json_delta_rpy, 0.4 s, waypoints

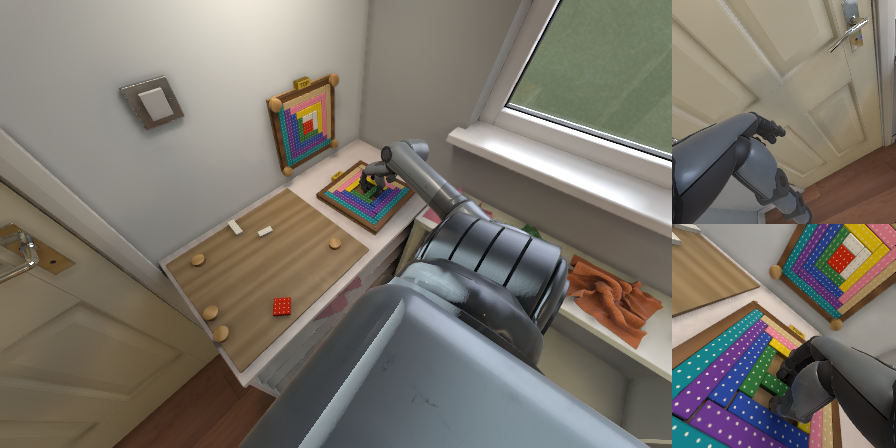R 418 -639 26, -1 1 -100, 100 -4 -2, 26, tips 18 25 124, 25 67 125, 6 67 124, -14 43 56. L 495 472 236, 0 0 -100, -100 0 0, 96, tips 17 13 122, 29 -106 123, 6 -107 125, -18 -107 121. Base. Head -50 51. Camera 99 -58 640, 40 -49 -78, -77 -64 0

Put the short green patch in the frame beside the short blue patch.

{"right": {"position": {"x": -0.5, "y": -0.3, "z": 4.1}, "rotation": {"roll": -0.4, "pitch": 6.5, "yaw": 0.5}, "grip": 0.30, "thumb": {"thumb_x": -0.6, "thumb_y": -0.7, "thumb_z": 0.0}, "index": {"index_x": -0.1, "index_y": 2.6, "index_z": 0.1}, "middle": {"middle_x": 0.0, "middle_y": -0.3, "middle_z": 0.0}, "ring": {"ring_x": 0.1, "ring_y": 0.1, "ring_z": 0.0}}, "left": {"position": {"x": 0.2, "y": 0.1, "z": -0.1}}, "head": {"pan": 0.1, "tilt": 0.0}}
